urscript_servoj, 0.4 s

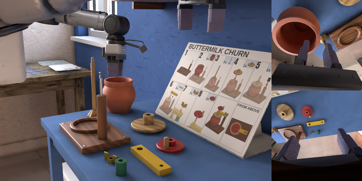R joints 104 44 -89 109 103 -97 66, 482 -189 344, 0 0 -100, 0 -100 0, 94. L joints 87 52 -97 114 92 -80 17, 455 224 159, -10 -10 -99, -68 -72 14, 37. Torso joints 299. Camera -6 -741 373, 48 84 -25, 87 -49 0
servoj([1.8222, 0.7650, -1.5539, 1.8997, 1.8051, -1.6913, 1.1500]) # right
rq_move(0) # right
servoj([1.5117, 0.9086, -1.6903, 1.9831, 1.6045, -1.3945, 0.3004]) # left
rq_move(155) # left
set_torso([0.299])

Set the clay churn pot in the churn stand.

servoj([1.4901, 0.9154, -1.6885, 1.9679, 1.6210, -1.3777, 0.2559]) # left
rq_move(146) # left
